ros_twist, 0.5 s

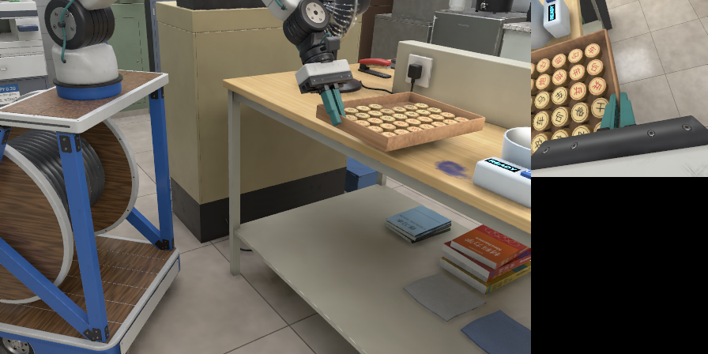R 932 -212 877, 42 -42 -80, -72 -70 -1, 5. Camera 987 -1183 1185, -19 89 -42, 98 22 2

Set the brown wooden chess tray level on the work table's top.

twist: {linear: {x: 0.150, y: 0.134, z: -0.044}, angular: {x: 0.01, y: 0.00, z: 0.03}}
gripper: {position: 0.000}
